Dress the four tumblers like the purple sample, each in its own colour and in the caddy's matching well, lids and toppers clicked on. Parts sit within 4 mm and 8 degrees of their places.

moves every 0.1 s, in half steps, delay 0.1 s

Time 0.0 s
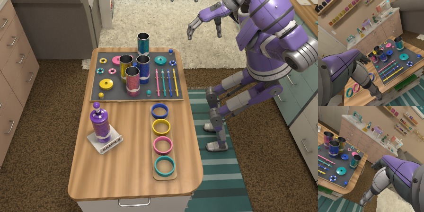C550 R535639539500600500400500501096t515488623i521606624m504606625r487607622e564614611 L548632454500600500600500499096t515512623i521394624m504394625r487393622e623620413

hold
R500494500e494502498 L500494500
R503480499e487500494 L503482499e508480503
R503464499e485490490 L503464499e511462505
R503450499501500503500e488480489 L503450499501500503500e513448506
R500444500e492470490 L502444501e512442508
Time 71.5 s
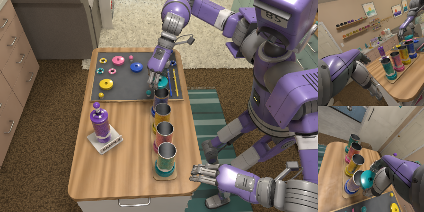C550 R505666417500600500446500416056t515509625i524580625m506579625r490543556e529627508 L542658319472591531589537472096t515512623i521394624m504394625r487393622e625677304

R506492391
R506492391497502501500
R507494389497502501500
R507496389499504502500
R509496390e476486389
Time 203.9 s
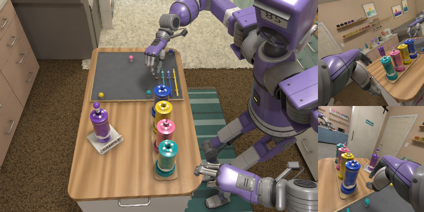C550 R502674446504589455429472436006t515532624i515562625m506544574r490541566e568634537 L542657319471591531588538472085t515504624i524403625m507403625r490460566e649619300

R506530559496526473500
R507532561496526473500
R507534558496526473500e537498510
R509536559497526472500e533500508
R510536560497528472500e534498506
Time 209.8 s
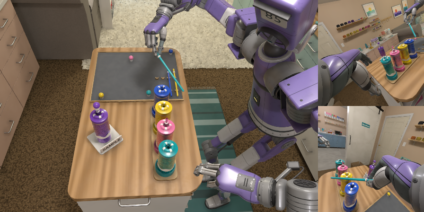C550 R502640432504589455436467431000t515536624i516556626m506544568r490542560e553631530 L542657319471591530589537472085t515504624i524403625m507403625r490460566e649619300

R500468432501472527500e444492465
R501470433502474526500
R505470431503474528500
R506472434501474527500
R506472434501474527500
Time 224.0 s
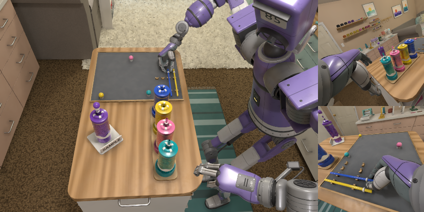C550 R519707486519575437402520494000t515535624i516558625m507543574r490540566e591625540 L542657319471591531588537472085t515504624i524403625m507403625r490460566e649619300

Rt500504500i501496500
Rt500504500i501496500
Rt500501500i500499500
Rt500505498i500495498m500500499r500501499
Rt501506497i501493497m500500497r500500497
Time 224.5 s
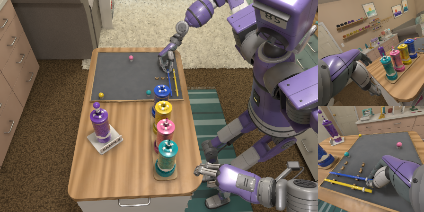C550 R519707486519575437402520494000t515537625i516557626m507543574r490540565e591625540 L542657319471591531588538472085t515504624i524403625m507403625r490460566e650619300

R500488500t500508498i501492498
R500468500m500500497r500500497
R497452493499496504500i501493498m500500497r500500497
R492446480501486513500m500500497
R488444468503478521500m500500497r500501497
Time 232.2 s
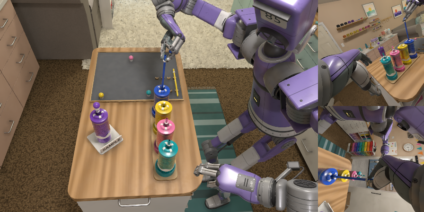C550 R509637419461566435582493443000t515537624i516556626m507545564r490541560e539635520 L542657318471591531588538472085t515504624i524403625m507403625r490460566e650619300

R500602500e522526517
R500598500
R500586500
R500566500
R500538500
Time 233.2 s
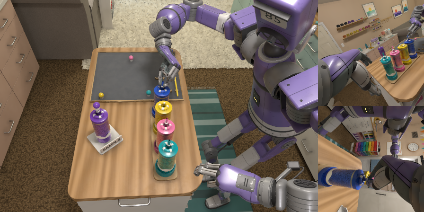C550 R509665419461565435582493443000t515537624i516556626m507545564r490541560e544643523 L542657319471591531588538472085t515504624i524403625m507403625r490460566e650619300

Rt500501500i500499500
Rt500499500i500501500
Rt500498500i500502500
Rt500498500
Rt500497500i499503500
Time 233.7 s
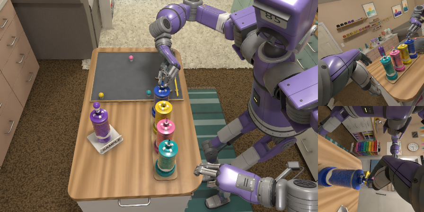C550 R509665419461566435582493443002t515535624i516558626m507545564r490541560e544643523 L542657319471591531588538472085t515504624i524403625m507403625r490460566e649619300

Ri499504500m500500502r500500502
Rm500499505r500500504
Rt500499500m500500504r500500504
Rm499499506r500500504
R500484500m499500505
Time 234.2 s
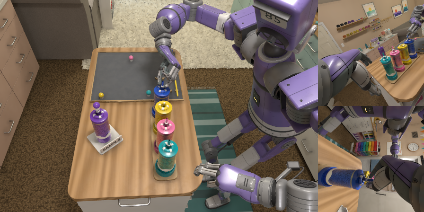C550 R509665419461566435582493443006t515533624i515562626m507544570r490541564e544643523 L542657319471591531588538472085t515504624i524403625m507403625r490460566e649619300

R500458500m500499504
R501448506499506494500m500500502
R502462511500514486500
R503480517497520479500
R503492521498526474500
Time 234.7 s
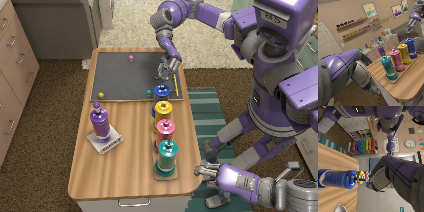C550 R509656421461569438576485437005t515532624i515562626m506543574r490541566e545640524 L542657318471591531588538472085t515504624i524403625m507403625r490460566e650619300

R503502521497528472500
R503506524497528472500
R503510524497526472500
R500512524499526473500
R500516524499526473500
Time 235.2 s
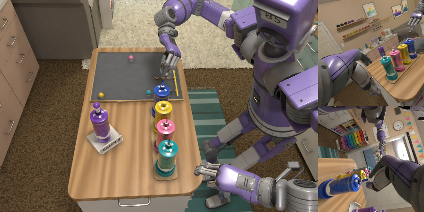C550 R510658427466577446552468421005t515532624i515562626m506543574r490541566e553638530 L542657319471591531588538472085t515504624i524403625m507403625r490460566e649619300

R502518526499528473500
R501518527497528472500
R501520527497526472500
R500522529497526472500
R500520529499528473500
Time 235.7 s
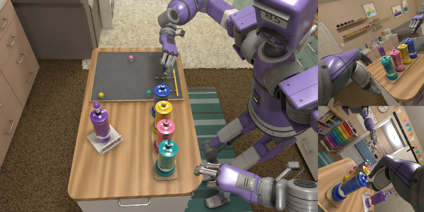C550 R510663434474584452521457412005t515532624i515562626m506543574r490541566e562636534 L542657319471591531588538472085t515504624i524403625m507403625r490460566e649619300

R500520529499528473500
R502520530499526473500
R502520530499526473500
R500522532499528473500
R502522533499528473500
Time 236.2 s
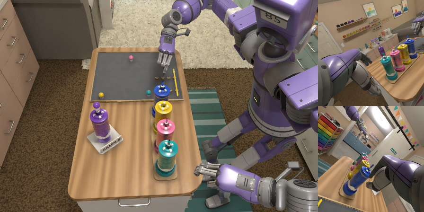C550 R511669443484589457487455412005t515532624i515562626m506543574r490541566e570632537 L542657319471591531588538472085t515504624i524403625m507403625r490460566e649619300

R502520533497526472500
R502520533497526472500
R504522534499526473500
R505522535499528473500e530494506
R505522535499528473500e528492505
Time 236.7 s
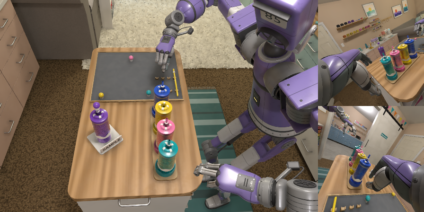C550 R512674452497590457455461420005t515532624i515562626m506543574r490541566e578629539 L542657319471591531588538472085t515504624i524403625m507403625r490460566e650619300

R505520535499526473500
R506524538499526473500
R507524536499526473500
R507522536499528473500
R509522537497528472500
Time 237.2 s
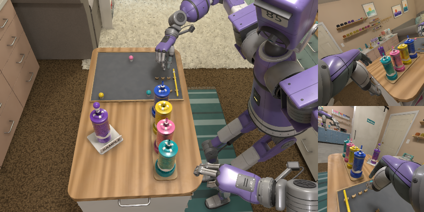C550 R515681462510589455426476437005t515532624i515562626m506543574r490541566e585625540 L542657319471591531588537472085t515504624i524403625m507403625r490460566e649618300

R510524538497528472500
R510526538499526473500
R511526537499526473500
R513526538499528473500
R513526538499528473500
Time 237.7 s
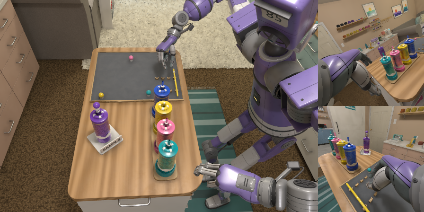C550 R518687471519585450411494455005t515532624i515562626m506543574r490541566e589621539 L542657319471591531588538472085t515504624i524403625m507403625r490460566e649618300

R515528539500526471500
R518528538498526470500
R518528538497526472500
R519528537499528473500
R519528537499526473500
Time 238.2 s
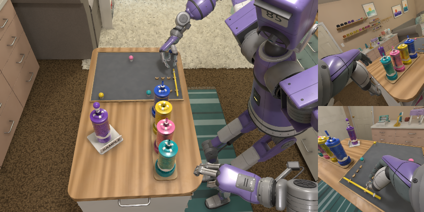C550 R522694480527578443404518479005t515532624i515562626m506543574r490541566e592616539 L542657319471591531588538472085t515504624i524403625m507403625r490460566e649618300

R518528534500524476500
R515524527499520480500
R511516519500516486500
R508510513499510490500
hold
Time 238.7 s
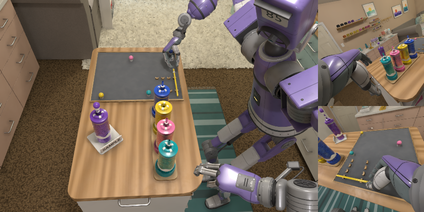C550 R526699487529572437406534495005t515532624i515562626m506543574r490541566e592614538 L542657319471591531588538472085t515504624i524403625m507403625r490460566e649618300

hold
hold
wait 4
R499518502
R497536501
R497542501
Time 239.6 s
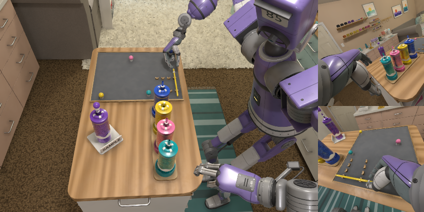C550 R526701487530572437406534495005t515532624i515562626m506543574r490541566e591616538 L542657318471591531588538472085t515504624i524403625m507403625r490460566e649618300

R499536502
R500522500
hold
hold
Ri499503500
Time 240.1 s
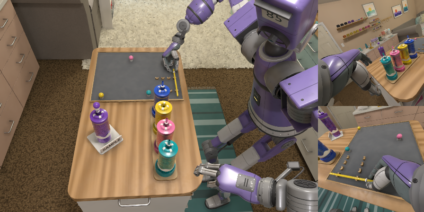C550 R525707487529572437406534495004t515532624i516560625m506543574r490541566e588618539 L542657318471591531588538472085t515504624i524403625m507403625r490460566e649618300

Rt500502500i500498500
Rt500504500i500496500
R503502499t500504500
Rt500504500i500496500
Rt500501500i500500499
Rt500505498i500496498m500500499r500500499
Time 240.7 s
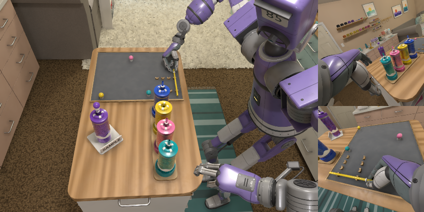C550 R526707487530572437406534495000t515535625i516556625m506543574r490541566e588618539 L542657319471591531588538472085t515504624i524403625m507403625r490460566e649618300

R500496500t500507498i501494498m500500497r500500497
R500478500t500504499i500497500
R498460499502498501500t500502499m500500497r500500497
R491450484502490508500m500500497r500501497
R482446469500482517500t501504499i501495499m500500497
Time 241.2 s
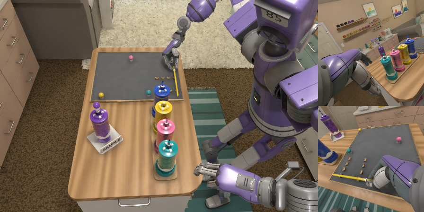C550 R525701486530573439406532492000t515536624i516556625m506544570r490541561e591615538 L542657319471591531588538472085t515504624i524403625m507403625r490460566e649618300

R475444459499476523500
R474448456499474526500
R476450453499472526500
R478448451499472526500
R478448451499472526500
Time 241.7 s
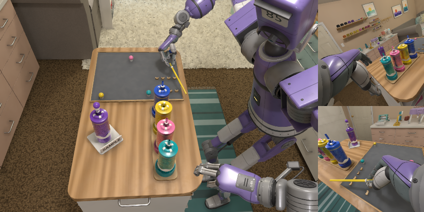C550 R518685473526580446406508467000t515536624i516555626m506544568r490542560e590617539 L542657319471591531588537472085t515504624i524403625m507403625r490460566e649618300

R479452452501474527500
R479452452500474529500
R482452452498472528500
R485454451499474526500
R486454452499474526500
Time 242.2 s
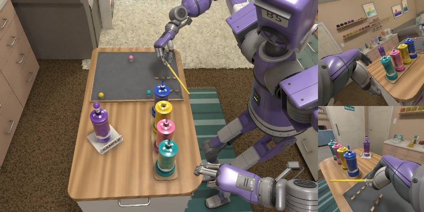C550 R513673461517586452417486445000t515536624i516555626m506544568r490542560e585622539 L542657319471591531588537472085t515504624i524403625m507403625r490460566e649618300

R489456452499474526500
R487454451501472527500
R488456453499472526500
R490458454499474526500
R492458454499474526500
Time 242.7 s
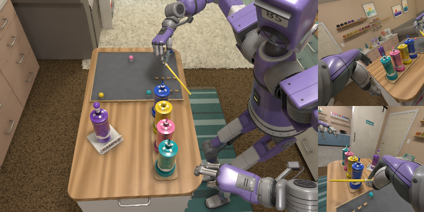C550 R510663450508589455437470429000t515536624i516555626m506544568r490542560e575628538 L542657319471591531588537472085t515504624i524403625m507403625r490460566e649618300

R495458453499474526500
R495458453499472526500
R495460453501472527500
R496462456501474527500
R499460456498474528500
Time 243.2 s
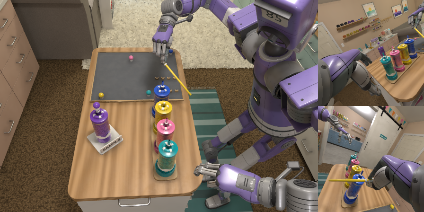C550 R508652437497590456465458416000t515536624i516555626m506544568r490542560e563634535 L542657319471591530588537472085t515504624i524403625m507403625r490460566e649618300

R499462456499474526500
R500462457499472526500
R499462458499472526500
R502462458501472527500
R502464458501474527500
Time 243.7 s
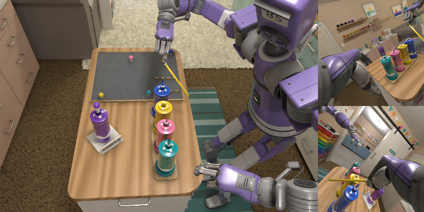C550 R508640425486588454502454411000t515536624i516555626m506544568r490542560e549638527 L542657319471591530588537472085t515504624i524403625m507403625r490460566e649618300

R502464458499474526500
R502464461499474526500
R502466461501474527500
R502466461501472527500
R504466462499472526500
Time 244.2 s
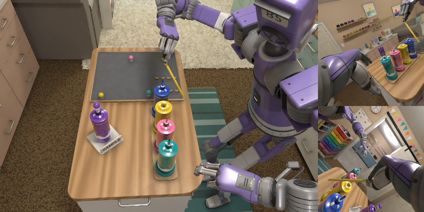C550 R508632415477584450531458415000t515536624i516555626m506544568r490542560e536639516 L542657319471591530588537472085t515504624i524403625m507403625r490460566e649618300

R504468462499474526500
R504468462501474527500
R503470463501474527500
R505470465499474526500
R505470465499472526500
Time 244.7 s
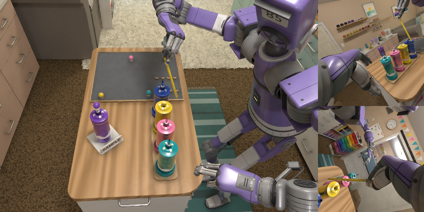C550 R509623405471577444560469426000t515536624i516555626m506544568r490542560e526637503 L542657319471591530588537472085t515504624i524403625m507403625r490460566e649618300

R505472465501472527500
R502476465501472527500
R502480465501474527500
R502484468499476526500
R503488473500478522500
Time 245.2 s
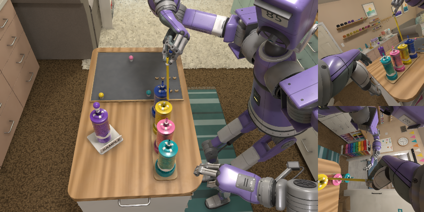C550 R510617396467570436582487444000t515536624i516555626m506544568r490542560e519633490 L542657318471591531588537472085t515504624i524403625m507403625r490460566e649618300

R502494479500484517500
R500498486499490512500
hold
R500500500
R502500501500500500500
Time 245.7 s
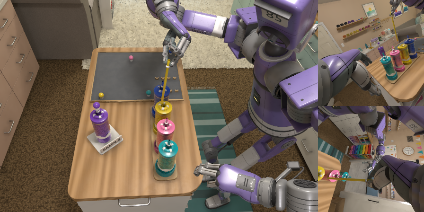C550 R510616392467567433587494451000t515536624i516555626m506544568r490542560e517632486 L542657319471591531588537472085t515504624i524403625m507403625r490460566e649618300

R500500500
Rr500499500
hold
Rr500499500
Rr500499500
hold
Rr500499500
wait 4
R502522508501498498500
R502544518501498496500e509528530
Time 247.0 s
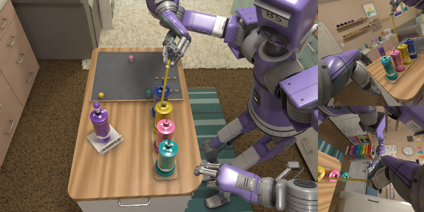C550 R510616393467567433587494451000t515536624i516555626m506544568r490539560e518633486 L542657319471591531588538472085t515504624i524403625m507403625r490460566e649618300

R502550523500500493500
R502542518
R503524509
hold
R500500500
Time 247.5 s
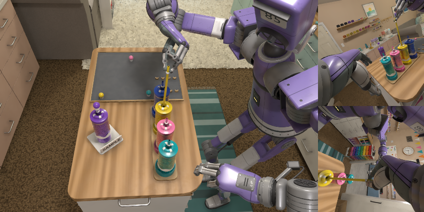C550 R511627397470568433587491451000t515536624i516555626m506544568r490539560e520639492 L542657319471591531588538472085t515504624i524403625m507403625r490460566e650619300

hold
hold
hold
hold
R500504500
R501510503
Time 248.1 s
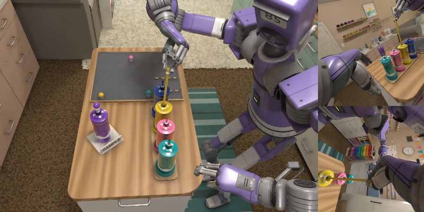C550 R511626397470568433587492452000t515536624i516555626m506544568r490539560e520639492 L542657319471591531588538472085t515504624i524403625m507403625r490460566e649619300

R501512503
R500512500
R500518500
R500530500
R500552500
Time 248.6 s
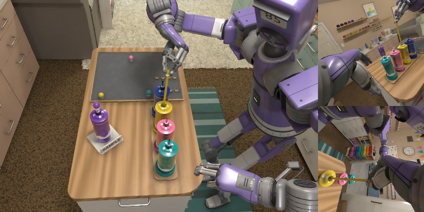C550 R511632397470568433587492452000t515536624i516555626m506544568r490539560e521643493 L542657318471591531588538472085t515504624i524403625m507403625r490460566e649619300

R498574499
R497592501e520546523
R498604499e526550525
R498602499e526548522
R498586499
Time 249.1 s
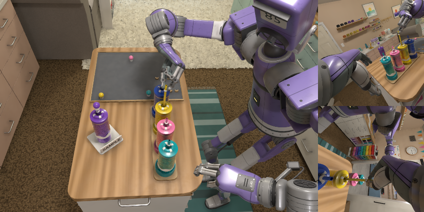C550 R510652397470568433587491452000t515536624i516555626m506544568r490539560e526655499 L542657319471591531588538472085t515504624i524403625m507403625r490460566e650619300

R500566500
R500536500
R500518500
hold
hold
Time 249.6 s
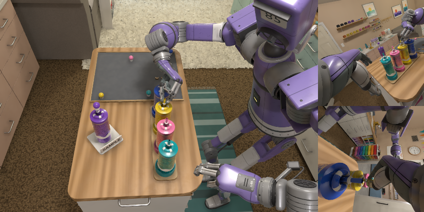C550 R510665397470568433587492452000t515536624i516556626m506544568r490539560e529659500 L542657319471591531588538472085t515504624i524403625m507403625r490460566e650619300

Rt501503499i501497499
Rt500501500i500499500
Rt500499500i500501500
Rt500498500i500501500
Rt500498500i500502500
Rt500497500i499503500
Rt500497500i499506500m500500501r500500501
Rt500499500m500500502r500500503
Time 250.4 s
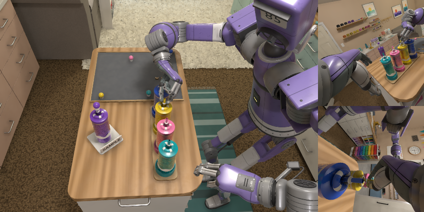C550 R510665397470568433587492452004t515532624i516559626m506544568r490539561e529659500 L542657319471591531588538472085t515504624i524403625m507403625r490460566e649619300

Rm500499503r500501504
Rm500499504r500501504
R500496500m500500502
R500470500i500500499m500500502
R500442500m500501502
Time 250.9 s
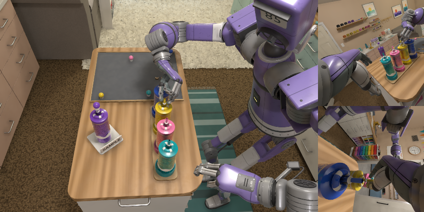C550 R510661397470568433587492452005t515532624i516562625m506543573r490540565e528659500 L542657319471591531588537472085t515504624i524403625m507403625r490460566e649619300

R500428500
R500434500
R500460500
R500484500
hold
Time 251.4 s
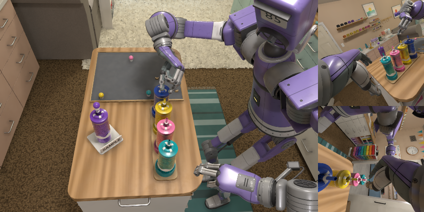C550 R510650397470568434587492452006t515532624i516562625m506544574r490540565e525653497 L542657319471591531588537472085t515504624i524403625m507403625r490460566e649619300

hold
Ri499500501
Rt500495501i500506502m500500504
Rt500482503i499520503m499502520r500500501
Rt500467501i502532500m498523541
Rt500463498i505533497m498552544
Rt500473496i506523496m501553527
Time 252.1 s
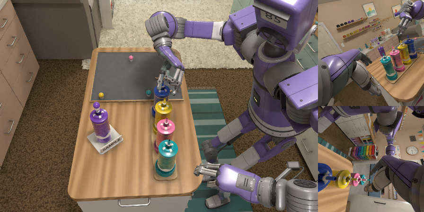C550 R510650397470568433587492452065t515501626i517594627m504567618r490540566e525653497 L542657319471591531588538472085t515504624i524403625m507403625r490460566e649619300

Ri506512498m502538508
Ri504504499m502518500
hold
R499500502501502498500t500503501i501498501m500497500
R493498507502508494500t500509502i500494501m500489500
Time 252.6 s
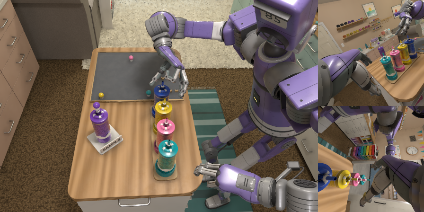C550 R510650397470568433587491451096t515488623i523604625m506606625r490540566e525653497 L542657319471591531588538472085t515504624i524403625m507403625r490460566e649619300

R487496513505518489500t500511501i500489500m500489500e505486518
R482496519506526484500t500512501i500489500m500489500e509480526
R479496524507530483500t500510500i500491500m500488500
R475500529508532481500t500510500i500489500m500488500
R475506529509532480500t500510500i500490500m500488500
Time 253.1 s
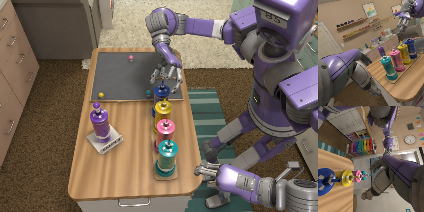C550 R506649402466575444574484435069t515504625i523589626m506587626r490540566e527649503 L542657319471591531588538472085t515504624i524403625m507403625r490460566e650619300

R479510532508532481500t500509500i500491500m500495500
R479510532510532482500t500509500i500496500m500495500
R479514534510532482500t500502500i500495500m500496500
R478518536508532481500t500503500
R482522538508532481500t500501499
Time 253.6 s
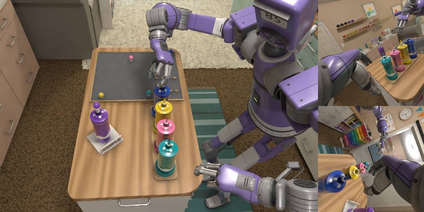C550 R500652411466585460549480415047t515515625i523577626m506576626r490540566e531646510 L542657319471591531588538472085t515504624i524403625m507403625r490460566e649619300

R482522538509532480500t501507499i500496499m500497499r500500497
R483524539509532480500t500501500i500499500m500500499r501500500
R485526540508532481500i500501500m500501500
R488530540510532482500r500500501
R488534543510532482500
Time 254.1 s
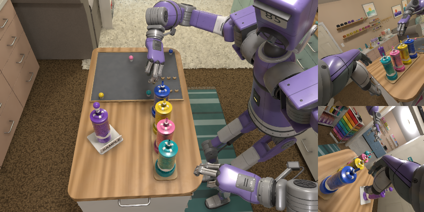C550 R496659422473593476517481403042t515518625i523575626m506575625r491540566e536645516 L542657319471591531588538472085t515504624i524403625m507403625r490460566e649619300

R488536543508532481500
R490540544508532481500
R491548545508532481500
R493556546511532481500e524496521
R495566547511532481500e526496522
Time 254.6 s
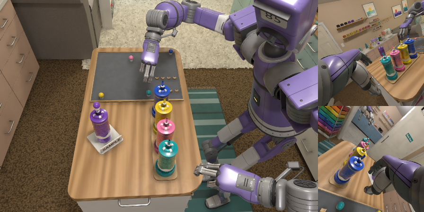C550 R493671434484598490486488402043t515518625i523576626m506576625r490540566e543644522 L542657319471591531588538472085t515504624i524403625m507403625r490460566e650619300

R496574545508530481500
R499584540507528483500
R499584533506524487500
R502568523506516492500
R500546514503508495500
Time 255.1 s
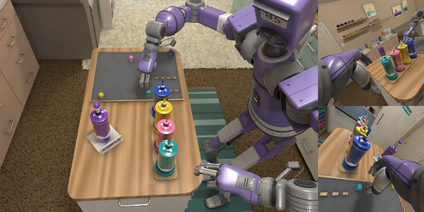C550 R493691445498600499461498408043t515518625i523576626m506576625r490540566e548647526 L542657319471591531588538472085t515504624i524403625m507403625r490460566e650619300

R498524506
hold
hold
hold
hold
hold
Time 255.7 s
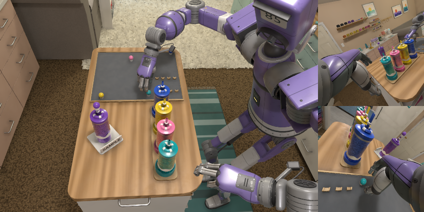C550 R493695446500600500459500409043t515518625i523576626m506576625r490540566e549647526 L542657319471591531588538472085t515504624i524403625m507403625r490460566e650619300

hold
R506518494t500506500i500495500m500495500
R511536488
R508544488t500506500i500494500m500495500
R503538495t500505500i500494500m500495500
R500522500t500505500i500494500m500495500
